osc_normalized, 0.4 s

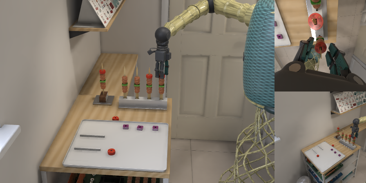R 631 -213 215, 0 -1 -100, -23 -97 1, 50. Base. Camera 287 1757 1049, 22 -88 -43, -97 -24 0

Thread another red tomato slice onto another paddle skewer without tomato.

[0.039, 0.155, 0.405, 0.005, -0.004, -0.060, 0.12, 0.000, 0.000, 0.000]
